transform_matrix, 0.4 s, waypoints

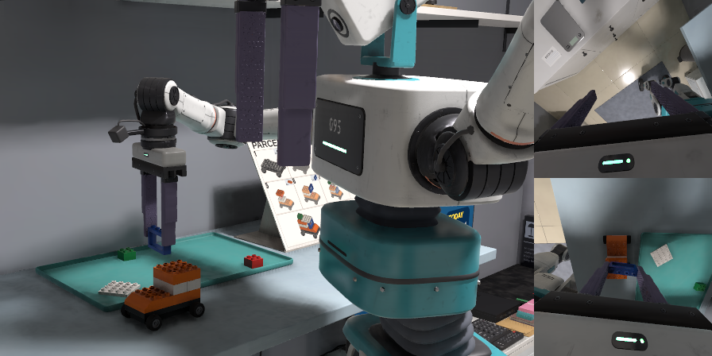R 380 -285 155, -1 0 -100, 34 -94 0, 63. L 372 427 428, 0 0 -100, 0 -100 0, 128. Base. Camera 537 1010 507, -27 -95 -18, -96 27 2
right matrix: 0.941 0.339 -0.007 0.380 0.339 -0.941 -0.005 -0.285 -0.008 0.002 -1.000 0.155; gripper: 0.063
left matrix: 1.000 0.001 0.001 0.372 0.001 -1.000 0.001 0.427 0.001 -0.001 -1.000 0.428; gripper: 0.128
base: 0.000 0.000 0.000

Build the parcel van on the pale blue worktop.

right matrix: 0.878 0.478 0.002 0.397 0.478 -0.878 -0.001 -0.253 0.001 0.002 -1.000 0.135; gripper: 0.053
left matrix: 1.000 0.002 0.001 0.371 0.002 -1.000 -0.001 0.428 0.001 0.001 -1.000 0.428
base: 0.000 0.000 -0.001
